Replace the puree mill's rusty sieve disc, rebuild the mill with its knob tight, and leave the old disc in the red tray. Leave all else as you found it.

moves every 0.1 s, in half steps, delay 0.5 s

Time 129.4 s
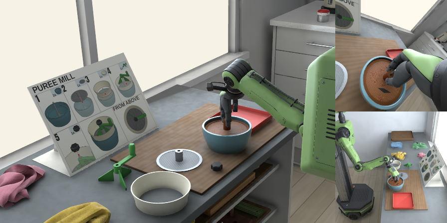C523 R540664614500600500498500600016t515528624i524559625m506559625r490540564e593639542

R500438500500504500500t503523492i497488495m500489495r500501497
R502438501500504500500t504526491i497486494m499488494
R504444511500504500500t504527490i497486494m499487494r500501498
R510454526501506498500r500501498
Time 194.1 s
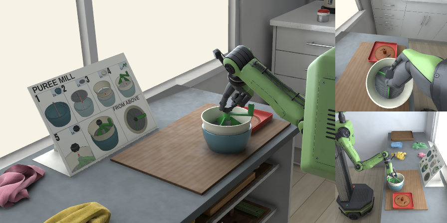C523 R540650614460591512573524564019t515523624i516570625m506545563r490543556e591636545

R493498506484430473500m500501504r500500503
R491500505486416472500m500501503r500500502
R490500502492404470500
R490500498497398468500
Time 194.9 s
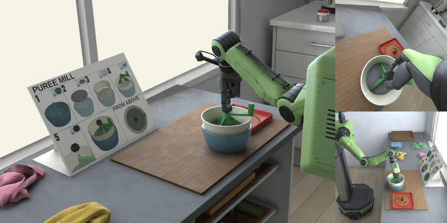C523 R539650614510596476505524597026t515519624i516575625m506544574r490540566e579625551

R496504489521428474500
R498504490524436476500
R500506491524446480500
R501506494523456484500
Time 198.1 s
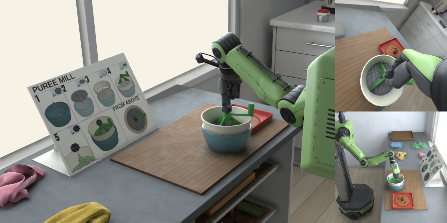C523 R540651614482597484550524583014t515525624i515566626m507544564r490542557e582627550

R500502491528522526500
R498500490518512519500
R496500494506504507500
hold
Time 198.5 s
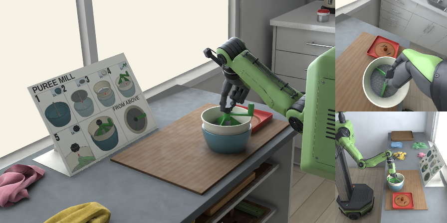C523 R540651614465593504571524567015t515525624i515566626m507545563r490542556e587633547

hold
R495498498t501510498i502489497
R495498498501500503500t500499500i500499500
R495496498503500503500t500499500i500501500
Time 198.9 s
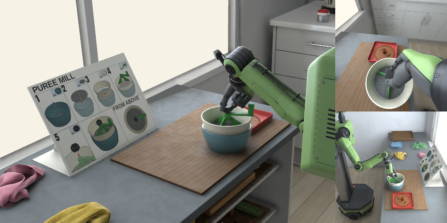C523 R541652614454587521574524562015t515525624i515566626m507545563r490542556e594637543

R496496498500498500500t500497500i500502500
R494494504485488484500t500496500i500503500
R492492507469476471500t500493500i500508499m500499503r500499502
R494494508469472471500t500496500m500500506r500499505
R498498505478468477500t501498500i501504499m500500506r500498506
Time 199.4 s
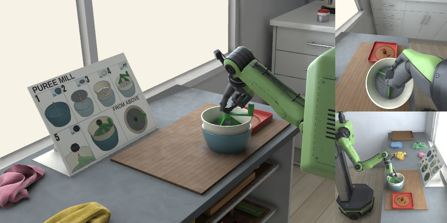C523 R541651613454586522575525562017t514524624i515568626m507545563r490542556e594638543

R498498504481456478500m499500506r500499506
R496498505482440476500i500499500m499499505r500499505
R491498505486426474500m500499504r500500503
R490500502489414471500
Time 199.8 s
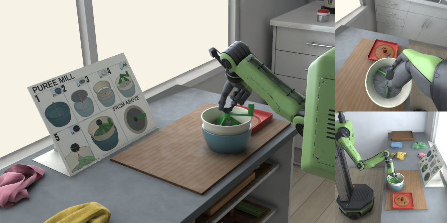C523 R540650614464593504570524567025t514519624i515574625m507544565r490542557e586631548

R491500500494406471500
R490500498500402471500m500500501
R491500496505402469500
R493502492510404469500
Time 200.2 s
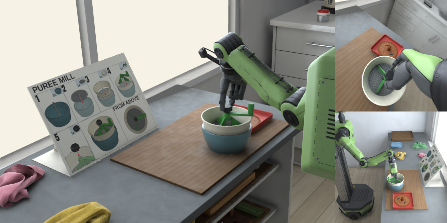C523 R540650614490597478538524589026t515518624i515576625m506543573r490540565e581626551

R493502490513412471500
R493502490517422473500
R498504490521430474500
R500504491523440478500
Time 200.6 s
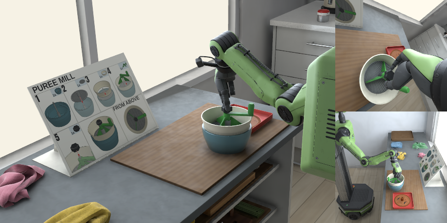C523 R539650614523595481482524596026t515518624i515575625m506543574r490540566e579626550

R500504491524450482500
R499506493522458486500
R500504496513476491500
hold
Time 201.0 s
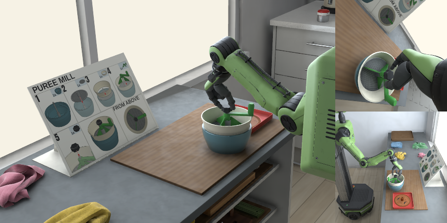C523 R539650614547587515433524570026t515518624i515575625m506543574r490540566e582633545

R500500500500500500500
hold
Rt500503500i500497500
R498500499t500504500i500496500
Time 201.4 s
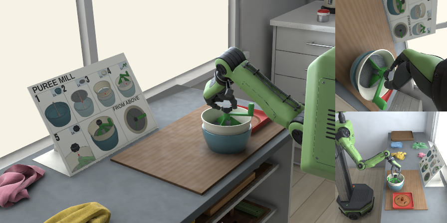C523 R539651613546576546415524546026t515518624i515575625m506543574r490540566e588639541

R499502497t500504500
Rt500504500i500496500
R500504500t500498500
Rt500498500i500496500
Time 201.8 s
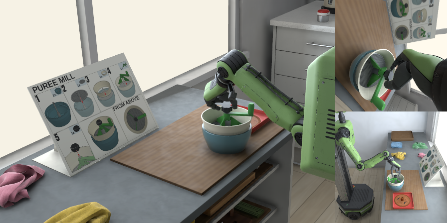C523 R539651613546575547414524546025t515519624i515575625m506543574r490540566e588639541

R500502500499502502500i500496500
R499500502491514505500
R500498504482528510500i500501500
R499498506478542514500t501506499i501496499m500500499
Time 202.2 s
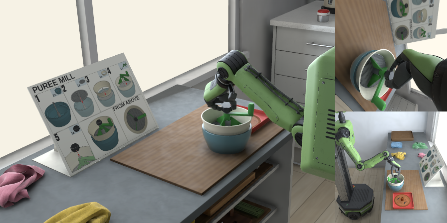C523 R539652613546576546414524546020t515521624i515570625m506543574r490540566e588639540

R500498509478552519500t501513498i501489497m500500497r500500498
R504496511478564523500t501517497i502484496r500500497
R507496510479576526500t501513498i502488497m500500497
R508498510482588529500t500510498i501489498m500500497r500500497
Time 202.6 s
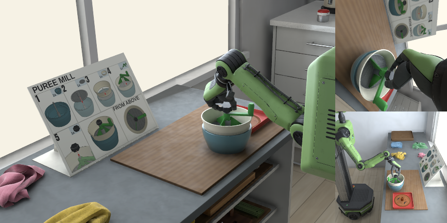C523 R539652613548581533421524556021t515520624i515569625m506543574r490540566e585637542

R509498509488598532500t500507499i501491498m500500497r500500497
R511498505493604534500t499506499i500492499m500500497
R513500501500608533500t500508498i501489497m500500497r500501497
R512500497505604533500t500510498i501487497m500500497
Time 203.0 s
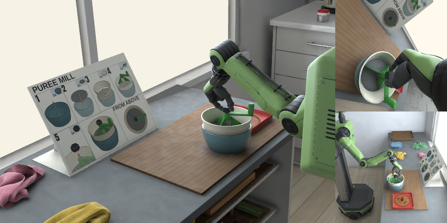C523 R539652613541591500448524582016t516524624i516567625m507543571r490540563e580630547

R511500494510596531500t501512497i502485496m500500497r500501497
R509502491515582529500t500513497i502483495m500500497r500501498
R508502488519566526500t501515496i503482494m500501498r500501498
R505502489519546522500t501516496i503481494r500501499
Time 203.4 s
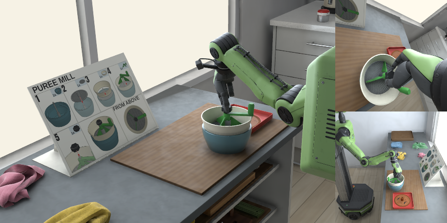C523 R539651614504597475514524596017t515524624i515568625m507543567r490540560e580626551

R502502490516530518500m500501499r500501499
R501502489520522520500t500516496m500501499
R501502487523518522500
R501500489516510514500
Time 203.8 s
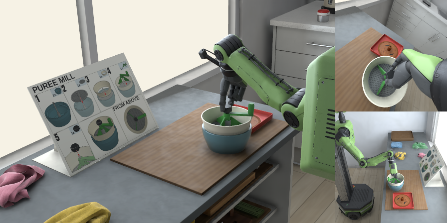C523 R540651614469595497566524571016t516525624i516567625m507544563r490542556e584630549

hold
R495502496500500500500
hold
hold
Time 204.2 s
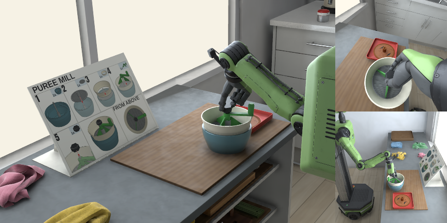C523 R540652614458589515574524563016t516525624i517566625m507545563r490543556e591636545

R501498494505500504500t500512497i501487496
R501498494508502506500t500504499i500495499
Rt500499500i500501500
R498496495497496497500t500498500i500502500
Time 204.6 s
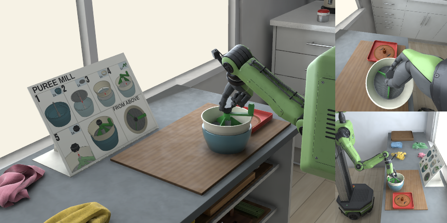C523 R540652614456588518575525562016t516525624i517566625m507545562r490543556e592636544

R496492500483486484500t500498500i500503500
R494490504470476473500t499497500i500503500
R494492504472472474500t499496500i499505500m500499505r500498504
R494496504480470480500t499497500m500498507r500499505
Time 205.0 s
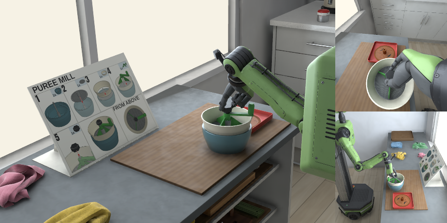C523 R541651614454586521575524562018t516523624i517567625m507545562r490543556e594637544

R496498505483454479500m500499508r500499505
R496500505483436475500i499502500m500500506r500499506
R491500505485422471500m500500505r500499505
R489500504489410471500r500499504
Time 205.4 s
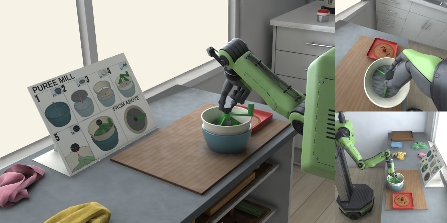C523 R540650614467594500569524568024t516520624i517572625m507545563r490542556e586631548

R489500499494402471500
R491500496499400469500
R492500494505402469500
R493502492511406470500
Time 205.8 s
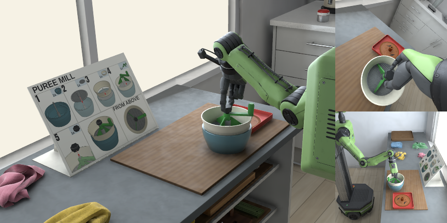C523 R540650614491597478537524590026t515518624i515575625m507543573r490541564e581626551

R493504492515416472500
R495504491516426474500
R498504490519438478500
R497504492519450482500
